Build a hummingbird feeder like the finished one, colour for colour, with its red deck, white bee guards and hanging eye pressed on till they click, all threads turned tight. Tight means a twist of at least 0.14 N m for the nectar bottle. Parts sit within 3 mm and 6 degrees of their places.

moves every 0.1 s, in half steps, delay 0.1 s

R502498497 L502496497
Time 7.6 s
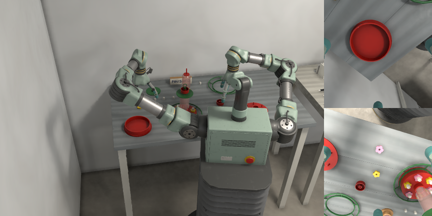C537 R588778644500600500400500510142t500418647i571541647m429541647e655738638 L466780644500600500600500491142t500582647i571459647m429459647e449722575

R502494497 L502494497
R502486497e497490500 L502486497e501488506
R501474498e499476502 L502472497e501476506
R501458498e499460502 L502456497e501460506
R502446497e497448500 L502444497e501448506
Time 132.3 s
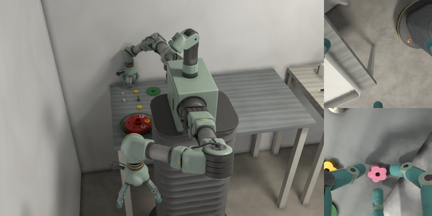C537 R440831752500600506494494600042t500471647i525514647m475515647e488734713 L473758458500600500485500599142t500582647i571459647m429459647e538691433

hold
hold
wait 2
Rt500501500i498499500m502499500
Rt500504499i495497498m505497498
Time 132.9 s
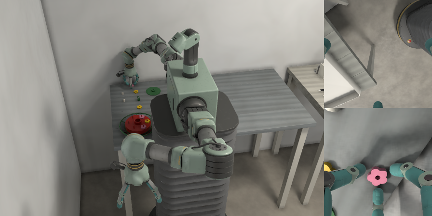C537 R440833752499600506494494600042t500471647i525514647m475515647e487736712 L473758458500600500485500599142t500582647i571459647m429459647e538691433

hold
Rm504497498
Rt500502501i500500501m500500501
Rt500501500i500500501m500500501
Rt500502500i498499500m502499500
Rt500501500i499500500m501500500
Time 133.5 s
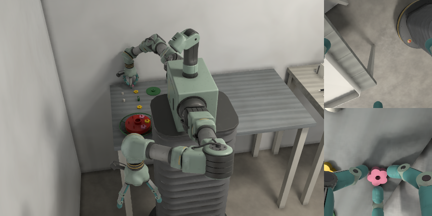C537 R440833752499600506494494600031t500476646i520511646m480512646e487736712 L473758458500600500485500599142t500582647i571459647m429459647e538691433

R502498497t500503499i497498499m503498499
R503498492497500500500t500499501i502501501m499501501
R504498488496500499500i502501501
R505498484493500499500m498501501
R503498482491500498500
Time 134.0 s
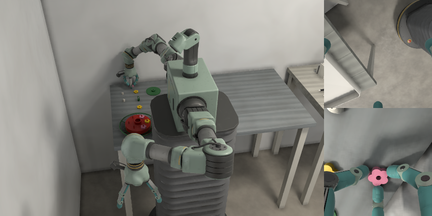C537 R440833751500600504494496600032t500476647i521512646m480512646e487736712 L473758458500600500485500599142t500582647i571459647m429459647e538691433

R503500482491500498500
R504500485
hold
hold
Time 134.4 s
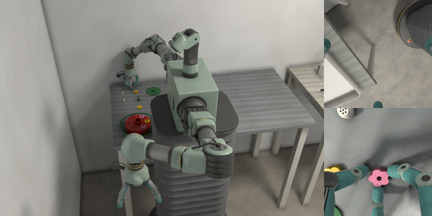C537 R440833749501600500494500600033t500476647i521512647m479512646e487736712 L473758458500600500485500599142t500582647i571459647m429459647e538691433

hold
hold
R502500501t500505500i496497500m504498500
hold
R502502501t500506500
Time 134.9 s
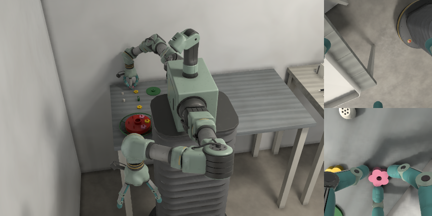C537 R441833749501600500494500600030t500477647i520512647m480511647e487736712 L473758458500600500485500599142t500582647i571459647m429459647e538691433

Rt500502499i498499499m501499499
Rt500504498i495497498m504497498
hold
hold
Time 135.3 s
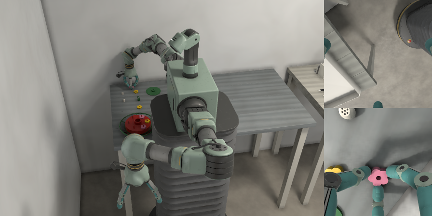C537 R440834749500600500494500600027t500479647i519511647m481511647e487736712 L473758458500600500485500599142t500582647i571459647m429459647e538691433

hold
R503498500
R503494500
R502488501
R502482501
R502472497
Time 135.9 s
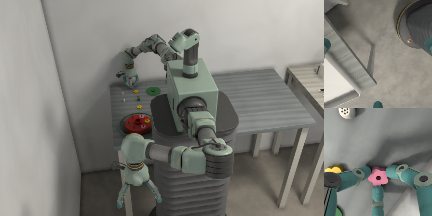C537 R440833749501600500494500600027t500479647i519511647m481511646e487736712 L473758458500600500485500599142t500582647i571459647m429459647e538691433

R505466494
R505472494
R504482495
hold
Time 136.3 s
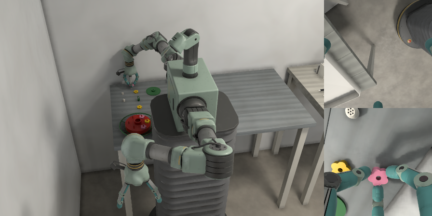C537 R441829748501600500494500600027t500479647i519511647m481511646e489733713 L473758458500600500485500599142t500582647i571459647m429459647e538691433

hold
hold
R499494489499504502500
R494490475499510502500
R486482449500518500500
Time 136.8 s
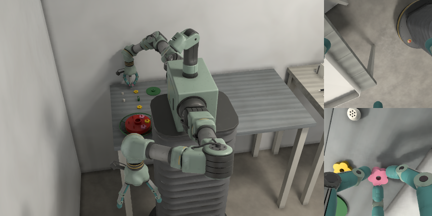C537 R440829747500600500494500600027t500479647i519511647m481511646e489732713 L473758458500600500485500599142t500582647i571459647m429459647e538691433

R479478423500528500500
R471472394500538500500
R466468377500546500500
R462468367500548500500
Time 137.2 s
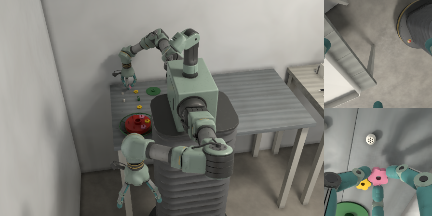C537 R437825735500600500510500599027t500479647i519511647m481511646e492729714 L473758458500600500485500599142t500582647i571459647m429459647e538691433

R461472364500550500500
R461476361500550500500t500503499m505498498
R461480361500552500500
R461480361500552500500
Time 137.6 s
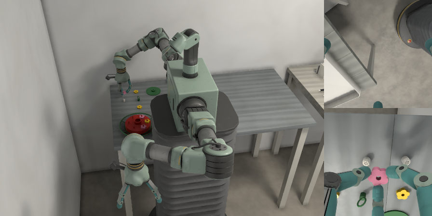C537 R430821713501600500537500593027t500479647i519511647m481511646e492727715 L473758458500600500485500599142t500582647i571459647m429459647e538690433

R461482361500552500500
R461482361500552500500
R461482361499552502500
R461482361497550500500e431534469
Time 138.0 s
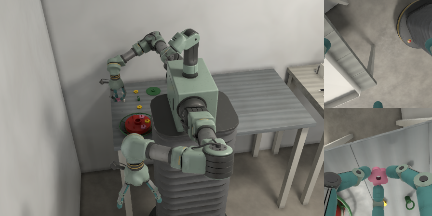C537 R423819690501600500562500579027t500479647i519511647m482511646e486731712 L473758458500600500485500599142t500582647i571459647m429459647e538690433

R463482362498550499500
R463482362500550500500
R463482362500552500500
R461482361500552500500
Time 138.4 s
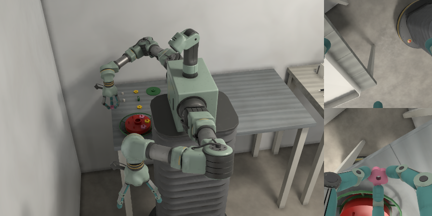C537 R417816668501600500581500558027t500479647i519511647m482511646e474737707 L473758458500600500485500599142t500582647i571459647m429459647e538690433

R461482364500550500500
R464482373500546500500
R469484387500540500500
R478488414500532500500
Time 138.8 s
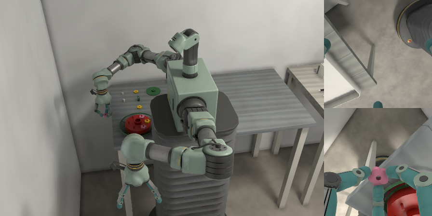C537 R410814646501600500594500534027t500479647i519511647m482511646e461743697 L473758458500600500485500599142t500582647i571459647m429459647e538691433

R485490441500522500500
R493494469
hold
R501498498500502500500
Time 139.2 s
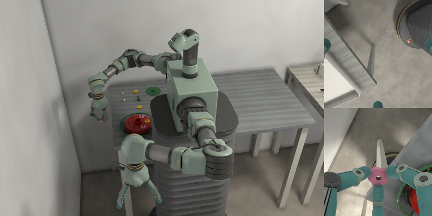C537 R408812636501600500598500522027t500479647i519511647m482511646e453746690 L473758458500600500485500599142t500582647i571459647m429459647e538691433

hold
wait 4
R502500504
Rm503498499
hold
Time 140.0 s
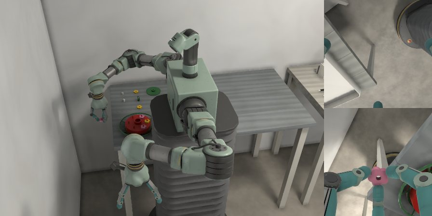C537 R408813636501600500598499521027t500479647i519511647m482511646e453746690 L473758458500600500485500599142t500582647i571459647m429459647e538691433

hold
hold
B496500500
B485500500
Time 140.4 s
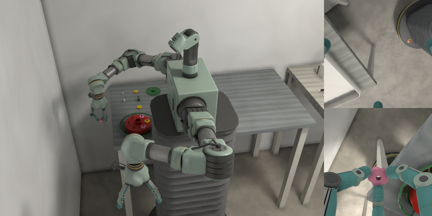C537 R408813636501600500598499521027t500479647i519511647m481511647e453746690 L473758458500600500485500599142t500582647i571459647m429459647e538691433

B469500500
B453499500
B443499500
B439499500
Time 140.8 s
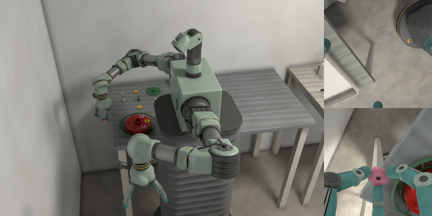C537 R416814638501600500598499521027t500479647i519511647m481511647e464746692 L481759459501600500485500599142t500582647i571459647m429459647e550691435

B443500500
R491502498 B452500500
B466500500
B483500500
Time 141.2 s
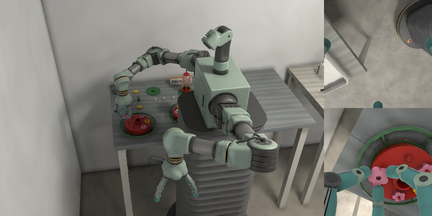C537 R443812642500600500598500522027t500479647i519511647m481511647e486747695 L508757464499600500485500599142t500582647i571459647m429459647e571690438

hold
hold
hold
hold
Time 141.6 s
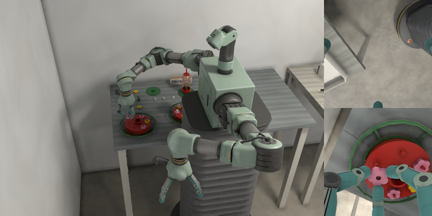C537 R444813642501600500598499522027t500479647i519511647m481511647e490747695 L509758464500600500485500599142t500582647i571459647m429459647e575690439

hold
hold
hold
hold
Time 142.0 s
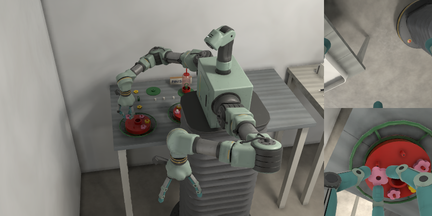C537 R445812642500600500598500521027t500479647i519511647m481511647e490746696 L510758464500600500485500599142t500582647i571459647m429459647e576691439

hold
hold
hold
hold
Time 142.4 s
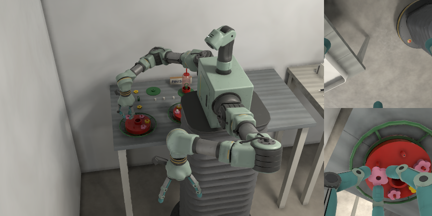C537 R444813642501600500598499521027t500479647i519511647m481511647e490747696 L509758464500600500485500599142t500582647i571459647m429459647e575691439

R504508501500502500500
R503522500500504500500
R501534498500506500500
R501536498500506500500
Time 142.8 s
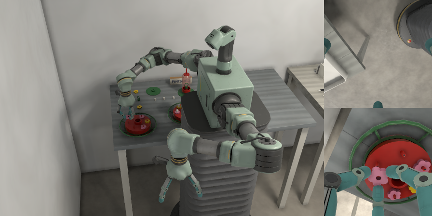C537 R445814642501600500598499521027t500479647i519511647m481511647e490747695 L510758464500600500485500599142t500582647i571459647m429459647e575691439

R500530500
R502524501
R503518502
R504518501
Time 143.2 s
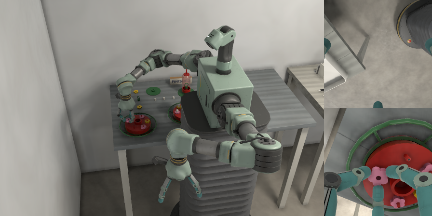C537 R444820642501600500598499518027t500479647i519511647m481511647e490750694 L510758464500600500485500599142t500582647i571459647m429459647e575691439

R504520501
R503520500
R502514501
hold
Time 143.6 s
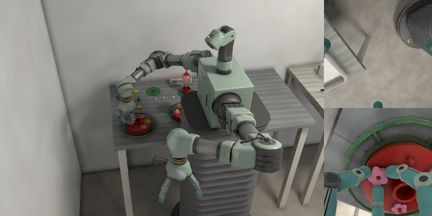C537 R445823642501600500598499518027t500479647i519511647m481511647e491752694 L510758464500600500485500599142t500582647i571459647m429459647e575691439

hold
hold
Rt500502499i496498498m503498499
Rt500501500i499499500m501499500
Rt500499500i501500500m499500500
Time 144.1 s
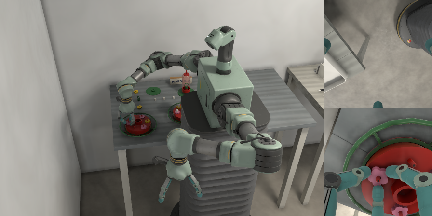C537 R445824642501600500598499518027t500479647i519511647m481511647e491752694 L510758464500600500485500599142t500582647i571459647m429459647e575691439

Rt500498500i502501500m498501500
Rt500497500i503502500m497502500
Rt500496500i503502500m497502500
hold
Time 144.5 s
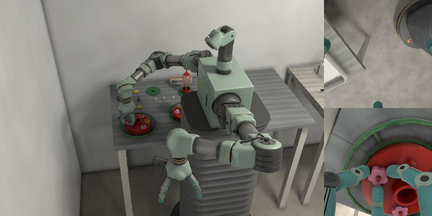C537 R445824642501600500598499518031t500477647i521512647m479512647e491752694 L510758464500600500485500599142t500582647i571459647m429459647e575691439

hold
hold
R502488501
R502476504
R502458514500498500500
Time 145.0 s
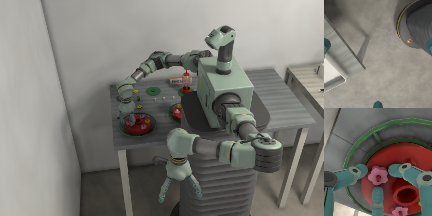C537 R445824642501600500598499518037t500473647i523513647m477513647e491752694 L510758464500600500485500599142t500582647i571459647m429459647e575691439

R502448530500496500500
R505452559500490500500
R507464586500488500500
R509480613500484500500
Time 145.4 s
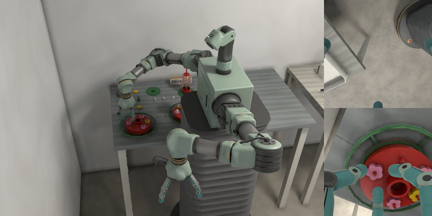C537 R445817646501600500598499520037t500473647i523513647m477513647e492748697 L510758464500600500485500599142t500582647i571459647m429459647e575691439

R511494630500484500500
R510504640500482500500
R509508641500482500500
R508508643499482502500
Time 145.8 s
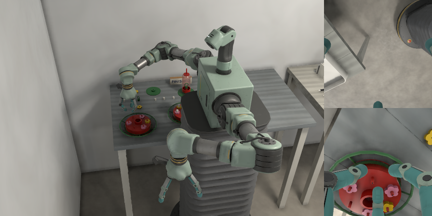C537 R446815665501600500596499529037t500473647i523513647m477513647e501742706 L510758464500600500485500599142t500582647i571459647m429459647e575691439

R509508641499482502500
R509508641500482500500
R509506641500482500500
R509508641500482500500
